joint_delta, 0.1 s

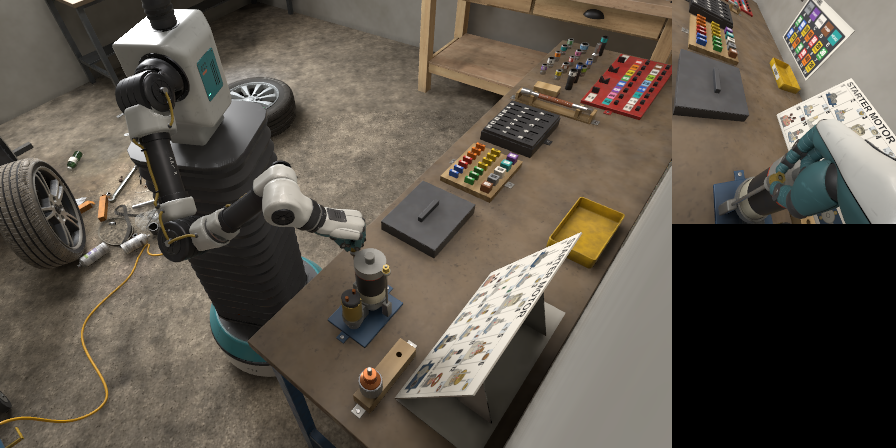R joints 18 36 114 50 -83 -7, 505 -314 206, 11 5 -99, 89 43 13, 1, tips 14 35 124, 16 58 125, 7 44 64, -10 41 57, -22 41 52. Torso joints 441. Base. Camera 705 -924 970, -24 64 -73, 96 26 -10

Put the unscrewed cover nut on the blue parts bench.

R510513489533496482499t502512496i503485495m500501498r500500500l500501499 B500500500
